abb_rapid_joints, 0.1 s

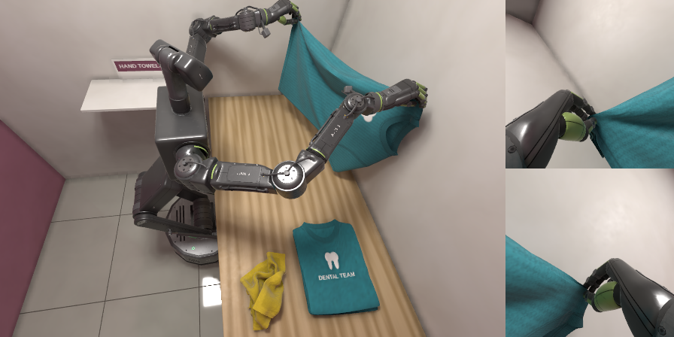R joints 110 28 -85 66 21 -41 57, 757 -179 560, 87 -13 -47, 49 16 86, 0, tips 14 42 123, 21 57 126, 4 57 126, -12 49 122, -27 51 109. L joints 139 72 -101 116 38 -65 61, 523 367 558, 80 24 -55, -54 -9 -84, 0, tips 20 -49 120, 24 -62 126, 4 -52 123, -13 -52 121, -28 -53 109. Torso joints 405. Base. Camera 107 -666 1020, 16 54 -82, 98 -19 7
T_ROB_R: MoveAbsJ [109.6,27.9,-84.5,65.8,21.1,-41.3,57.0], vmax, fine, tool0;
T_ROB_R: g_MoveTo 0.4;
T_ROB_R: Set_thumb [14.1,41.6,123.1];
T_ROB_R: Set_index [21.3,57.1,126.2];
T_ROB_R: Set_middle [4.3,56.9,125.9];
T_ROB_R: Set_ring [-12.3,49.3,121.9];
T_ROB_R: Set_little [-27.1,50.9,109.3];
T_ROB_L: MoveAbsJ [138.5,71.7,-100.6,116.2,38.3,-64.8,61.5], vmax, fine, tool0;
T_ROB_L: g_MoveTo 0.0;
T_ROB_L: Set_thumb [20.0,-48.8,120.5];
T_ROB_L: Set_index [23.7,-61.8,126.5];
T_ROB_L: Set_middle [4.1,-51.5,122.6];
T_ROB_L: Set_ring [-12.7,-51.6,121.5];
T_ROB_L: Set_little [-27.5,-53.2,109.3];
Set_torso [404.7];
Set_base [0.0,0.0,0.0];

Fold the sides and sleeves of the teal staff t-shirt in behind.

T_ROB_R: MoveAbsJ [109.1,28.4,-84.3,65.6,17.9,-43.0,58.9], vmax, fine, tool0;
T_ROB_R: g_MoveTo 0.0;
T_ROB_R: Set_thumb [17.8,58.4,116.5];
T_ROB_R: Set_index [20.1,43.5,121.2];
T_ROB_R: Set_middle [4.6,49.6,122.4];
T_ROB_R: Set_ring [-12.3,49.2,121.9];
T_ROB_R: Set_little [-27.0,50.8,109.3];
T_ROB_L: MoveAbsJ [137.5,69.4,-103.7,111.4,35.9,-57.2,63.1], vmax, fine, tool0;
T_ROB_L: Set_thumb [21.0,-78.7,100.7];
T_ROB_L: Set_index [19.1,-33.8,114.2];
T_ROB_L: Set_middle [4.7,-45.7,119.5];
Set_base [-0.2,-0.2,0.0];
